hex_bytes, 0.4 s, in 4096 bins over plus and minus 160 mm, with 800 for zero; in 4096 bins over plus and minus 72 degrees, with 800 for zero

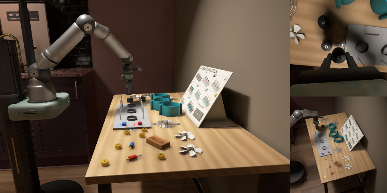R -121 278 1379, 1 100 0, 27 0 -96, 45. Camera 374, 0 23 97, 100 2 0

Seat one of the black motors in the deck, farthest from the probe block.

7C6C40872800800800AE1
